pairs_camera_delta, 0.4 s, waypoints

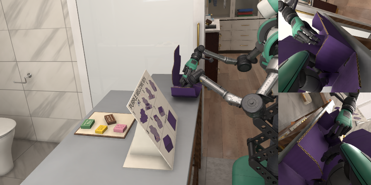R 321 -88 1741, -38 86 34, -25 26 -93, 49, tips 16 8 124, 23 72 125, 7 72 125, -10 40 66, -22 39 60. L 259 -9 1584, -48 65 59, -31 50 -80, 0, tips 11 -40 123, 26 -51 125, 4 -52 124, -11 -43 56, -22 -42 51. Base. Camera 645, -8 -92 -38

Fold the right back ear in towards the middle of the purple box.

R: position x=-25 y=+15 z=-20 rotation rx=+5.2 ry=-10.6 rz=+10.7 grip=-19 thumb thumb_x=-1 thumb_y=+19 thumb_z=-1 index index_x=+0 index_y=+0 index_z=+0 middle middle_x=+0 middle_y=+0 middle_z=+0 ring ring_x=+0 ring_y=+0 ring_z=+0 little little_x=+0 little_y=+0 little_z=+0 | L: position x=+1 y=+17 z=+6 rotation rx=-1.1 ry=+1.1 rz=-1.3 thumb thumb_x=+7 thumb_y=-27 thumb_z=-13 index index_x=-6 index_y=+13 index_z=-6 middle middle_x=+2 middle_y=+13 middle_z=-7 ring ring_x=+0 ring_y=+0 ring_z=+0 little little_x=+1 little_y=+0 little_z=+1 | base forward=+0 left=+0 turn_left=+0.1
